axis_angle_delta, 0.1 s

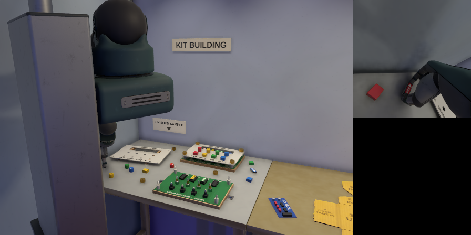R 212 581 15, -2 1 -100, 31 95 0, 20, tips 15 21 124, 15 68 125, 7 44 69. Base. Camera -223 -601 550, 56 79 -26, 81 -59 -1

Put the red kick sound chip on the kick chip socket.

position: 0.0 0.0 0.4; rotation: -0.51 0.73 0.46 0.1; gripper: 0.5; thumb: 0.1 1.2 -0.2; index: 0.2 -1.2 -0.3; middle: 0.0 0.0 -0.3
base: 0.0 0.0 0.0
